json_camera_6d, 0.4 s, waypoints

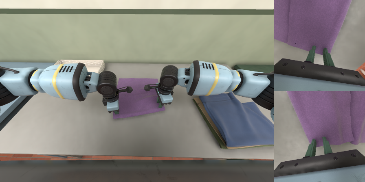R 133 74 535, 0 64 77, -17 -76 63, 23. L -112 103 505, -1 63 77, 18 76 -62, 25. Base. Head 0 50. Camera 481, 0 -64 -77
{"right": {"position": [0.133, 0.074, 0.535], "rotation": [-0.986, 0.127, -0.107, -0.166, -0.756, 0.633], "gripper": 0.023}, "left": {"position": [-0.112, 0.103, 0.505], "rotation": [0.984, -0.131, 0.117, 0.175, 0.763, -0.622], "gripper": 0.025}, "base": [0.000, 0.000, 0.000], "head": [-0.001, 0.873]}

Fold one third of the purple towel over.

{"right": {"position": [0.133, 0.076, 0.538], "rotation": [-0.986, 0.127, -0.107, -0.166, -0.756, 0.633], "gripper": 0.023}, "left": {"position": [-0.113, 0.105, 0.507], "rotation": [0.984, -0.131, 0.116, 0.175, 0.763, -0.622], "gripper": 0.025}, "base": [0.000, 0.000, 0.000], "head": [0.000, 0.874]}
